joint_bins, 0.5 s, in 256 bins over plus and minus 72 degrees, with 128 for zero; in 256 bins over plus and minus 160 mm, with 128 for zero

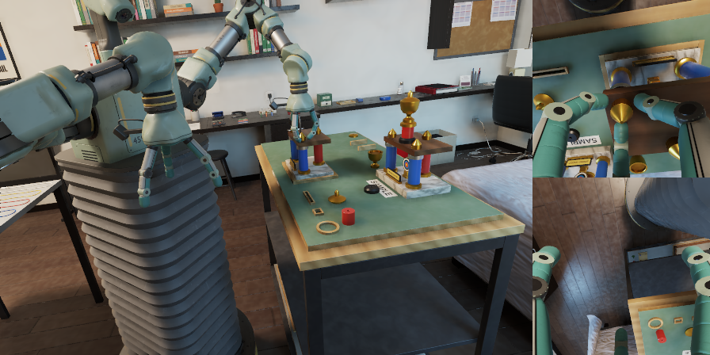R joints 96 38 -74 130 -119 127 139, 355 -147 233, 0 0 -100, 0 100 0, 142, tips 0 -82 147, 71 41 147, -71 41 147. L joints -17 135 -10 122 -74 53 161, 349 423 179, 0 0 -100, -88 47 0, 34, tips 0 25 146, 21 -13 147, -22 -13 147. Torso joints 385. Base. Camera 845 -537 463, -53 76 -37, 84 53 -10

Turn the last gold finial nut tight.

128 128 128 128 128 128 128 255 128 128 128 128 128 128 128 128 128 128 128 128 128 128 128 127 44 128 125 129 124 130 128 132 130 128 128 128 128 128
